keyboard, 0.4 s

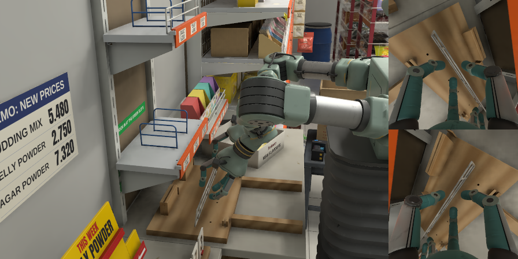R 76 615 1304, -56 82 13, 80 57 -18, 36, tips 0 -27 146, 22 13 146, -22 13 146. L 32 615 1110, -56 82 13, -80 -58 18, 37, tips 0 27 147, 23 -13 146, -22 -13 146. Base. Camera 1517, -1 36 93, 100 3 0

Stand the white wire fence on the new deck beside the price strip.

R> a12 f16 w3 x9 thumb 0 4 0 index -3 -2 0 middle 4 -3 0 L> a12 f16 w2 x10 thumb 0 -6 0 index -3 2 0 middle 4 3 0
